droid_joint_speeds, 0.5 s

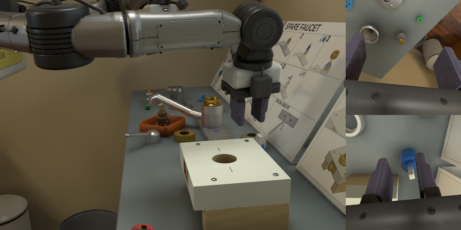R joints 83 42 -79 47 -85 90 -97, 663 -430 104, 0 23 -97, 98 19 4, 33. L joints 95 26 -81 94 -85 97 6, 537 73 227, 3 -6 -100, -89 -45 0, 94. Torso joints 374. Camera 465 -1090 294, 8 96 -26, 99 -9 -4

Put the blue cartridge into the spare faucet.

[0.06, -0.23, -0.06, -0.54, -0.07, 0.11, -0.44, 0.65, 0.00, 0.00, 0.00, 0.00, 0.00, 0.00, 0.00, 0.00, 0.000]
